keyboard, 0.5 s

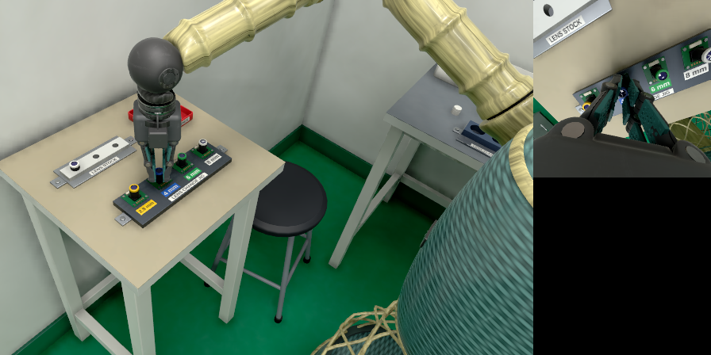R -121 626 614, 0 100 0, 98 0 19, 13. Base. Camera 1480, 11 71 70, 99 -15 0

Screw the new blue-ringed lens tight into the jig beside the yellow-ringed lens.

> e38 x5
